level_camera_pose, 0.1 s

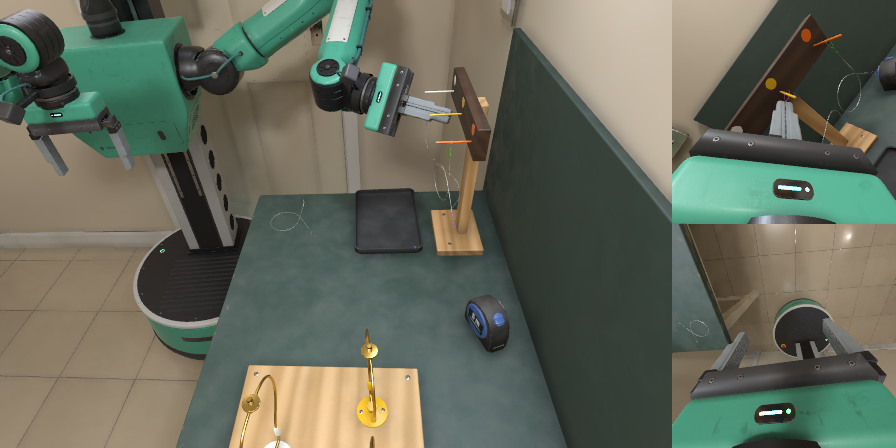R -455 368 617, 0 100 0, -100 0 -4, 110. L 151 327 629, 88 12 -46, -34 83 -44, 0. Camera 575, -5 66 75, 100 8 0
R386592404500600500400500496110 L538582407588512454466583456000

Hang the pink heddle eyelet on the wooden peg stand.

hold
